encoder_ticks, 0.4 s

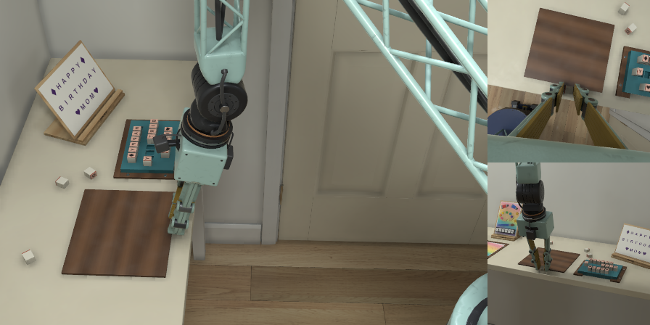R joints 46 53 124 121 13 10, 544 -440 30, 26 1 -97, 6 -100 0, 28. Torso joints 244. Base. Camera 406 424 1035, 1 -71 -70, -100 -2 1
2574,2654,3456,3425,2198,2160,28,244,0,0,2048

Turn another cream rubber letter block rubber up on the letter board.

2574,2653,3457,3420,2198,2165,13,244,0,0,2048
